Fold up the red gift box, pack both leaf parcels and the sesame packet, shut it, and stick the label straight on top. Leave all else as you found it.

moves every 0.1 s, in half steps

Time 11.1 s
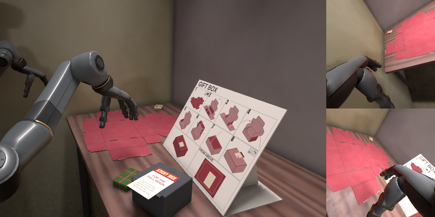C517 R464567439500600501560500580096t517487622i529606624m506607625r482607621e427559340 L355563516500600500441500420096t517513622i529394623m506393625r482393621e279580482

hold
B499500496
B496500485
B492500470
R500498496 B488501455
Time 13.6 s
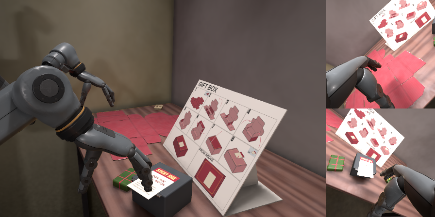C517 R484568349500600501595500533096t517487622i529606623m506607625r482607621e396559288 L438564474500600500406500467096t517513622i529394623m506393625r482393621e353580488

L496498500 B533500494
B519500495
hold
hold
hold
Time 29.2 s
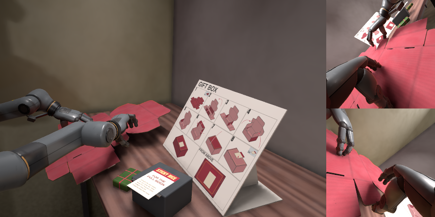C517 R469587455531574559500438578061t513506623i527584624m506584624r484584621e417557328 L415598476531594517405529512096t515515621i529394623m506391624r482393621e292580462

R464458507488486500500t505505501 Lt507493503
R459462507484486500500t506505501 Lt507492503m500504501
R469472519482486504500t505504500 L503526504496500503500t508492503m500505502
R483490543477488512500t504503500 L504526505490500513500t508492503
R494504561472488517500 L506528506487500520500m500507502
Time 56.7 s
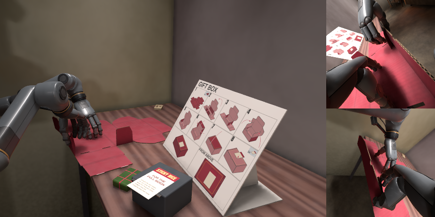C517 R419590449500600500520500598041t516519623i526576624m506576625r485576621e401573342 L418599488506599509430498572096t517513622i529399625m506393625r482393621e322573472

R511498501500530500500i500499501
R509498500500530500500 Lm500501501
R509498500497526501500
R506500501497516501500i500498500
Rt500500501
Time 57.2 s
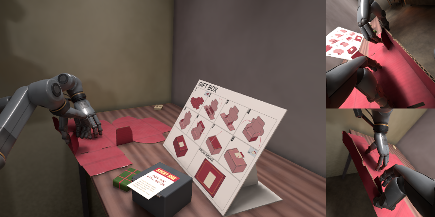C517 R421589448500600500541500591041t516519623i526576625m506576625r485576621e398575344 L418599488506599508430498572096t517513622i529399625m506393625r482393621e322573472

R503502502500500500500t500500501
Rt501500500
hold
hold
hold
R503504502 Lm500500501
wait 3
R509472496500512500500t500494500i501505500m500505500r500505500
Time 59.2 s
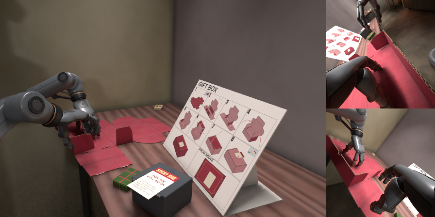C517 R437578424517594529547466581065t517506623i527587625m506587624r484587621e384574314 L417597483499600505432496573096t517513622i528408627m506393626r482393621e323573472

L486488430483506518500i501492499m500500499
L476508427481504514500i501487497
L471520436483504511500i501487497
L473516458491504509500
R502502501 L476508477496504503500
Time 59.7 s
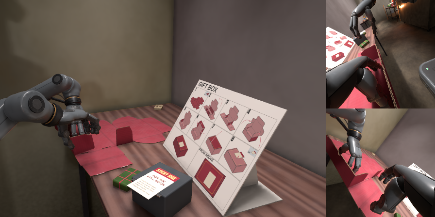C517 R437578424517594529547466581065t517506623i527587625m506587624r484587621e384574314 L410599468489599492435499576096t517513622i529397624m506393624r482393621e322576467

L480504491499506502500
L485504498499510502500
L488502500502512501500
L490502501502510501500i500498499
Lm500502501e496496511
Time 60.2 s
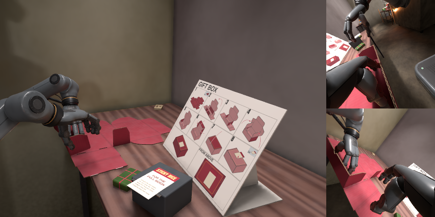C517 R437578424517594529547466581065t517506623i527587625m506587624r484587621e384574314 L406599466489599493441499581096t517513622i529395624m506392624r482393621e320576467

hold
hold
L499504502i500496499
hold
Li500496498m500503501
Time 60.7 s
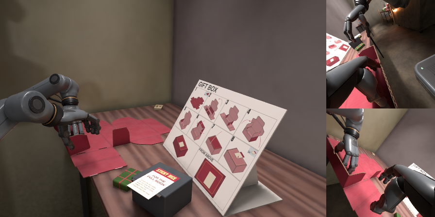C517 R437578424517594529547466581065t517506623i527587625m506587624r484587621e384574314 L406599466489599493442499581096t517513622i529394623m506392624r482393621e319576468

R498498499 Li500497499
R497498498
Li500501501
Lm500504501
hold
hold
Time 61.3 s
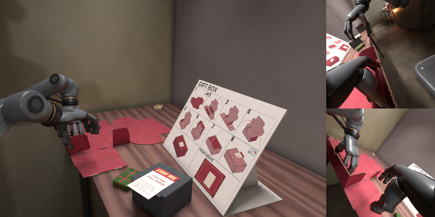C517 R437578424517594529547466581065t517506623i527587625m506587624r484587621e384574314 L406599466489599493442499581096t517513622i529393623m506392625r482393621e319576468

R503518483510508494500 L518494521503498499500
R504538463518516487500 L536486543506496497500
R505548455521520487500 L536486554512490495500m500501500
R505548455520520484500 L525490557516486493500m500498499
R506556456520518484500 L521492562517484489500
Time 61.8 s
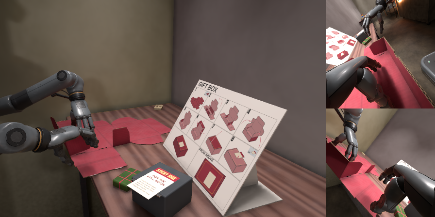C517 R439588414533585541553448567065t517506623i527587625m506587624r484587621e361575308 L414596479493600501435495576096t517513622i529393623m506394625r482393621e324573473

R505564462519516486500 L519494561517486489500
R508578477513510489500 L519502556515486490500m500499500
R511582492507504492500 L518512549515488490500
R525550509504502497500 L511522529
R534516521 L504528509504498497500
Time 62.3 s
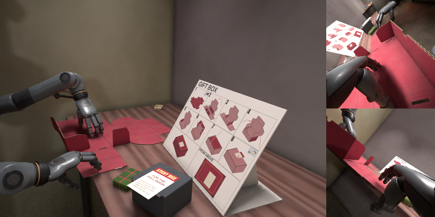C517 R443604412541579546553438558065t517506623i527587625m506587624r484587621e346576313 L418598491501599511428493569096t517513622i529393623m506393624r482393621e323571476

R538498526500500500500 L500530500
R536494522 L497536501
R525482516499498502500 L497536501
R515468510499496502500
R505450512500490500500 Lm500500502
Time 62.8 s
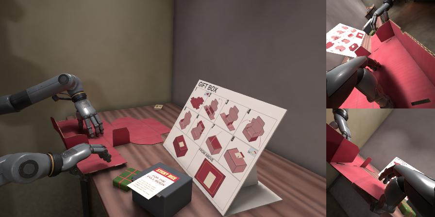C517 R448598416540579547552438560066t517504623i527587625m506587624r484587621e356578315 L418599491506599510427497569096t517513622i529393623m506393623r482393621e321572475

R500434516500486500500 Lm500500503
R497430521500484500500t499503501 Li500501501
R493432526499484502500
R487436532499484502500t499504501 L498532499m500500503
R483438539497482501500 Li500501500
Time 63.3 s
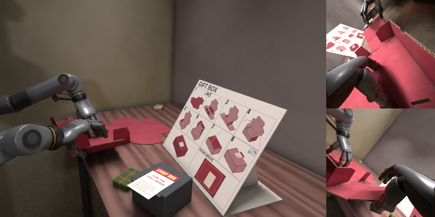C517 R446581421534579551544439566066t517505624i527587625m506587624r484587621e372574307 L418599491506599510427498568096t517513622i529394624m506393624r482393621e321572475

R478442543497482501500t499504500 L498532499504500514500
R477446546499484502500
R475456550498486503500
R472464555496486503500 Li500497499
R468470558497486501500 Li500496499
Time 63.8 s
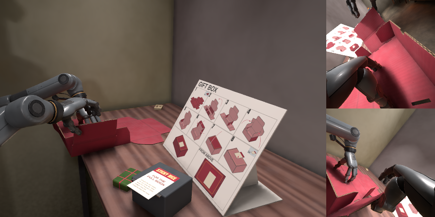C517 R438568433526580554534440573063t516508624i527587625m506587624r484587621e387571311 L418599491506599510427498568096t517513622i529397624m506394625r482393621e321572475

R466474561499488502500t501501500 Li500496498m500498502
R467486564498488503500 Li500496499
R467496564496488503500t502500500
R467506564496488503500 Li500499500
R467516564496490503500 Li500501501
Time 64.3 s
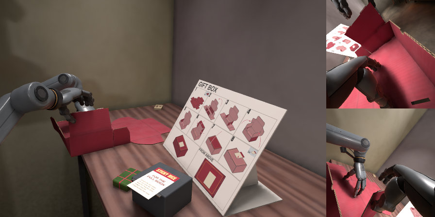C517 R425564451518582554525443578063t516508624i527587625m506587624r484587621e395573324 L418599491506599510427498568096t517513622i529392623m506393625r482393621e321572475

R471530560495494502500t501499500
R475544553494498503500
R483560543493500505500
R491566534490500506500t502500500
R498546520t503500500
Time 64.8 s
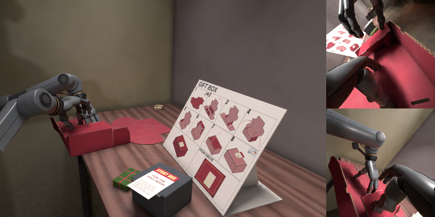C517 R419575461515586549525449582063t516508623i527587625m506587624r484587621e393577335 L418599491506599510427498568096t517513622i529394623m506393625r482393621e321572475

hold
Rt504497500 Lm500499501
R506518506t504496501
R508512502t504494501i500501500m500501500r500501500 Lt500498501i499507502m500502501r500503500
R523488483504504500500t505487500i501507500m500507500r499507500 Lt500492502i499513502m500508500r501508500
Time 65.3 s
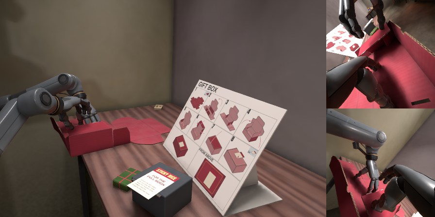C517 R419575461515587547525450583061t516510624i527587625m506587624r484587621e393576335 L418599491506599510427498568096t517513622i529394624m506393624r482394621e321572475

R538460460508508498500t505478499i501512500m500512500r499511500 Lt500488501i498516501m500512500r501511500
R550454439508512498500t502473495i501514500m500516500r499513500 Lt499486501m500513500r501511500
R554468427505516498500t500475492i501512499m500514500r499513500 Li498516501m500514501r501511500
R557484422503520499500i501507499 Li498518502m500514501r501511500
R558498425500522500500t499492495r499506500 Lt500496498i498518502m500513501r501511500
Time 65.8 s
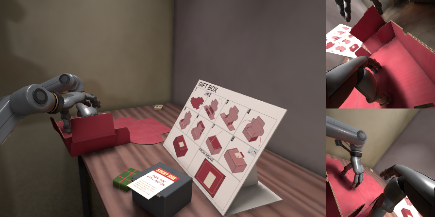C517 R431567445522584550534446577096t520478618i529605624m506606625r482605621e391574323 L420599490506599508427498569078t517497624i528401623m506403624r484411621e322572475

R556514428497522501500t498506503 L489534508t500492500i498518502m500513501r501511500
R552522435497522501500t497510505 Lt500489500m500512500r501510500
R533518461497514501500 L490534510t500489500m500512500r500505500e486490524
R513508489498506499500 Lt500492500m500512500r500503500e474474552
L489532512t500498500m500505500e470462563
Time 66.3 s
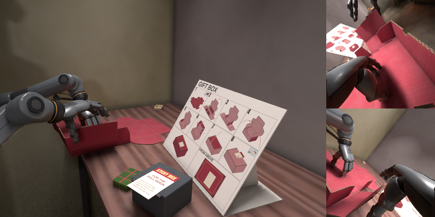C517 R442570430529585545545447571096t517486621i529605624m506607625r482607621e385574314 L420599490505600508427498569057t517484624i528401623m506421624r485423621e320569480

Lt500498500i499506501m500504500e471454564
Lt500496499i499510502m500502500r500497500e477450563
R503502502t500501500 L491532509t502478495i498521502m500507499e483446559
Lt503464488i497532501m500512497e489442553
L493532508t504463486i497536500m500513497r500501500e493438549
